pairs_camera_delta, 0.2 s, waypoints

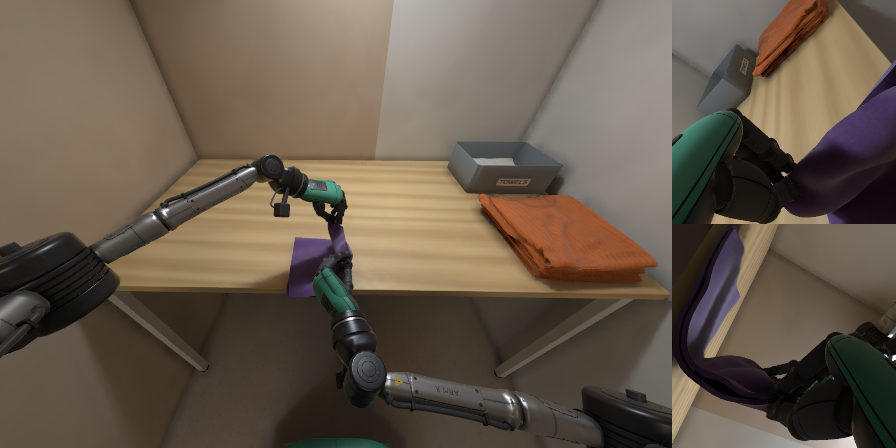R 21 91 491, 41 -49 77, -90 -37 24, 0, tips 17 41 125, 22 54 127, 4 53 125, -13 47 122, -27 49 110. L -2 -12 597, 19 60 78, -96 27 3, 1, tips 15 -39 124, 22 -56 127, 2 -54 129, -13 -47 122, -27 -49 110. Base. Head 0 34. Camera 506, 0 -75 -66

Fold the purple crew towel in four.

R: position x=-16 y=+1 z=+1 rotation rx=-0.3 ry=+4.6 rz=-6.7 thumb thumb_x=+5 thumb_y=+43 thumb_z=-27 index index_x=-4 index_y=-30 index_z=-15 middle middle_x=+0 middle_y=-11 middle_z=-6 ring ring_x=+0 ring_y=+0 ring_z=+0 little little_x=+0 little_y=+0 little_z=+0 | L: position x=-17 y=+3 z=+3 rotation rx=+0.5 ry=+2.2 rz=-2.0 grip=-1 thumb thumb_x=+6 thumb_y=-41 thumb_z=-25 index index_x=-3 index_y=+31 index_z=-15 middle middle_x=+4 middle_y=+20 middle_z=-11 ring ring_x=+0 ring_y=-1 ring_z=+0 little little_x=+0 little_y=+0 little_z=+0 | base forward=+0 left=+0 turn_left=+0.0
